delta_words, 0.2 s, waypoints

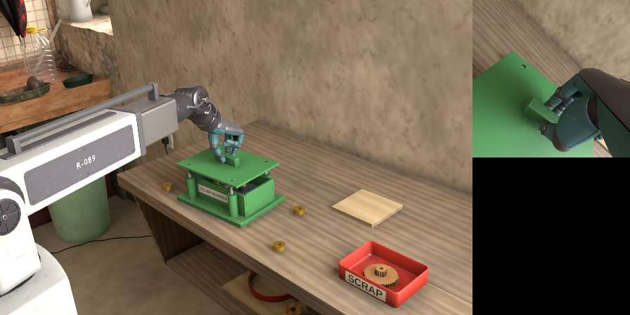R -72 606 1313, 1 100 2, 68 -2 74, 11, tips 15 36 121, 23 62 123, 6 62 122, -8 28 65, -17 30 56. Base. Camera 743, -3 42 91, 100 7 0

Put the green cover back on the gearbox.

R left 1 down 3 away 1 tipaway 0 close 10t508545466i496472488m499474485r500500499l501500502 B500500500
